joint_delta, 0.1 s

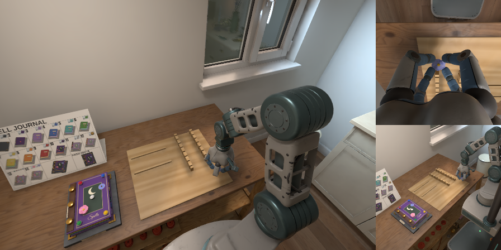R joints 75 -78 14 132 0 34 -45, 391 -146 96, 1 0 -100, 67 75 0, 30, tips 0 -23 158, 25 0 157, 0 26 158, -25 0 158. Torso joints 577. Base. Camera 17 135 794, 69 -24 -69, -33 -94 0

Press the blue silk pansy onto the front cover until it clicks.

R444473486496499521582485t500505498i496500499m500493498r506500498 B500500500
